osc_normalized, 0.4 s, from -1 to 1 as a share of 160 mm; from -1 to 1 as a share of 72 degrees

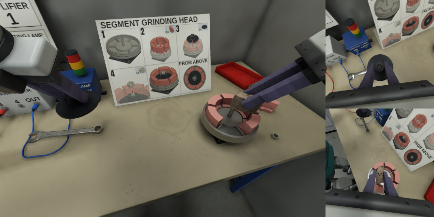R 387 -234 1005, 23 51 -83, 91 -42 -1, 25. L 415 201 1010, 45 -5 -89, -11 -99 0, 34. Base. Head -3 46. Camera 151 -4 1227, 70 -4 -72, -6 -100 0

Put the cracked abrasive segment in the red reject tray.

[0.483, -0.311, -0.051, 0.002, -0.002, -0.199, 1.00, 0.000, 0.000, 0.000, 0.000, 0.000, 0.000, 1.00, 0.000, 0.000, 0.000, 0.000, 0.000]
